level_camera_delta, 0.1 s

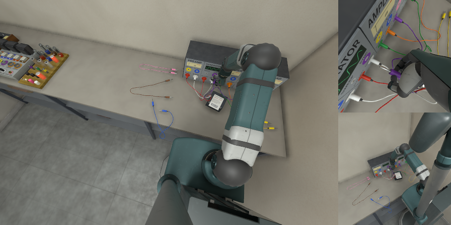R 327 774 600, -50 77 39, 72 62 -31, 1, tips 16 35 105, 18 58 108, 6 45 62. Base. Camera 1756, 0 91 41, 100 0 0

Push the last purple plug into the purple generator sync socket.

R506521524497507501499t501515492i504483489m500500500 B500500500
